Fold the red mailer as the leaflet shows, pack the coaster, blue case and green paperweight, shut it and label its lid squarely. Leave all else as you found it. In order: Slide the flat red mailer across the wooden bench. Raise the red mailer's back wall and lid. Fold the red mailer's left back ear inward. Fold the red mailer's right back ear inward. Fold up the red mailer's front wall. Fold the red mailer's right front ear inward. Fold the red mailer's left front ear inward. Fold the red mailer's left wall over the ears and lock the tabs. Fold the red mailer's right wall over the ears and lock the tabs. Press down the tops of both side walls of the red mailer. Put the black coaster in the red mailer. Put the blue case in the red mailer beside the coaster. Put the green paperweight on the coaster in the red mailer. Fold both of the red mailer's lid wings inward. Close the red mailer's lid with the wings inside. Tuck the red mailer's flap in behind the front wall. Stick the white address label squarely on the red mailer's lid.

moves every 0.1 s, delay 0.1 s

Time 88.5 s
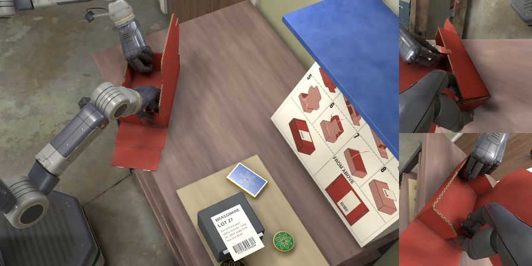C557 R468762440530595493519501598000t518543622i524556625m506553622r490543556l478542551e401740366 L463764491551585511500488599015t515467622i523436624m506437623r490459560l478459554e365715501

Rm499488493 Lt501490498i500503500m500503500r500499497l500499498
Lt501495499i500500501m500501500l501499498
Rm501491495 Lt500499500i500498501m500499500r500499498
Rt503525487m503495497 L502501497501501500500i500499500l500500499
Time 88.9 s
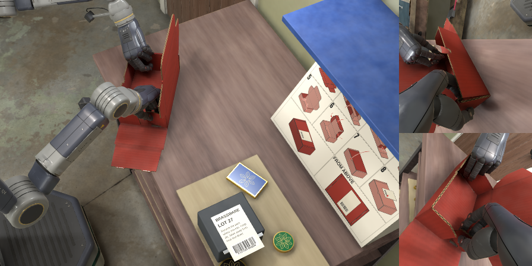C557 R468762440530595493519501598000t517543622i524556625m503552622r490543556l478542551e401740366 L462764491551585511500488599014t515466623i523437625m506437624r490458557l479459552e365715501

Rm502493496 L506504496503503500500t500499500i500501500m500501500r500500501l500500501
Rm500489494 L509505497505504500500t500494499i500502500r500503509l500502507
L506503499t502480494i499508498m500506498r500502506l501502505
L502500501t504468486i498514495m500511495r500500501l500500501
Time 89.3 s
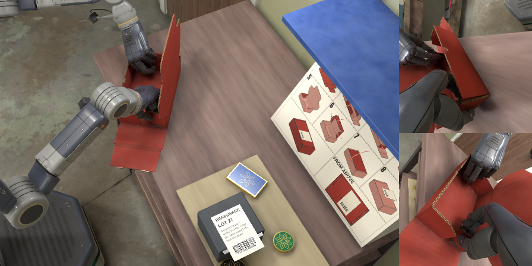C557 R468762440530595493519501598000t519542622i524556625m508552622r490543556l478542551e401740366 L465765490551585513504483598013t515467624i523438625m506439623r490459562l479460557e368714500

Rt501525487i497488495m497487492 Lt504468485m500511495r500499498l501499498
L500500501499500500500t504468485i499509497m499509497r500499498l501499498
L500499501496500500500r499499498l500499498
L500498502494499500500i500506498l500500498
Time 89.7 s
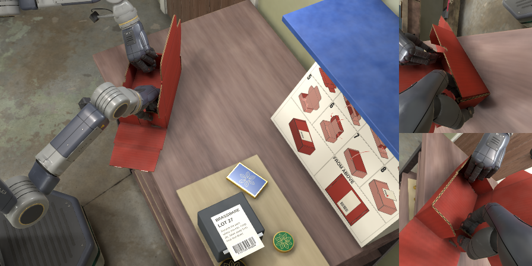C557 R468762440531595493519501598000t519542622i524556625m508552622r490543556l478542551e401740366 L465765491551585512504484599004t516463623i522444623m506444622r490456559l479459554e368714501

L500498501494500501500r500500498l500500498
L501498501494500501500t503471485i499508497m500509496l500499498
L501498501494499500500r500501498l500499498
L500497501495499500500t503472486
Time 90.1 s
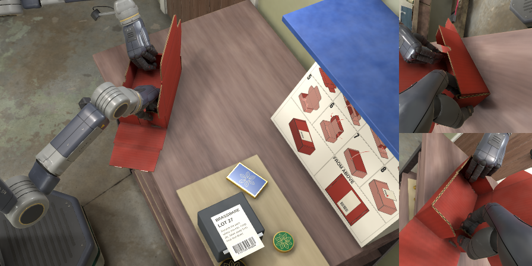C557 R468762440530595493519501598000t519542622i524556625m508552622r490543556l478542551e401740366 L465765491551586505504492600004t516462623i523443623m506442623r490456557l478458552e370713500

L500497500497500500500
L500498500
hold
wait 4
R498505495499495501500 L488499496499493500500e481509504
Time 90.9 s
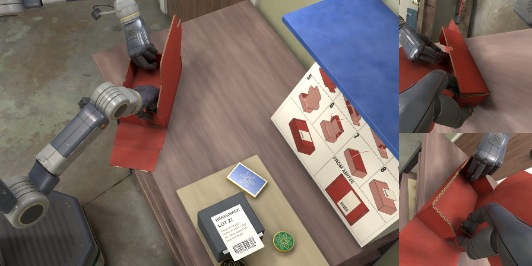C557 R468762440530595493519501598000t519542622i524556625m508552622r490543556l478542551e401740366 L465764491551586503504494600004t516462623i523443624m506442623r489456557l478458551e370713500

R499505492499489501500 L478499491499487500500
R500505490499487500500 L474499488499485500500
R500505491499488500500 L476498488500486500500
R501505491499489501500 L478499488500486500500
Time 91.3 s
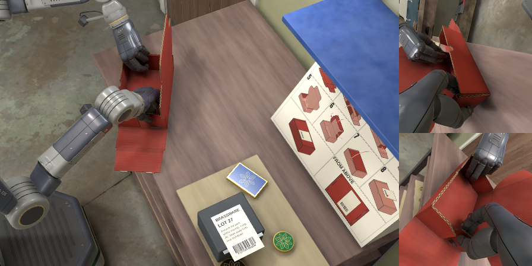C557 R468762438531595498504501600000t519542622i524556625m508553622r490543556l478542551e402740365 L456764488549586512486494599004t516462623i523443624m506442623r489456557l478458551e354722499

R501505492499489501500 L480499488499487500500m499511495r500501499
R501505493499489501500 L481499488499487500500
R501505494499490501500 L481500488499488500500
R501505494499490501500 L482500489499489500500e478514482
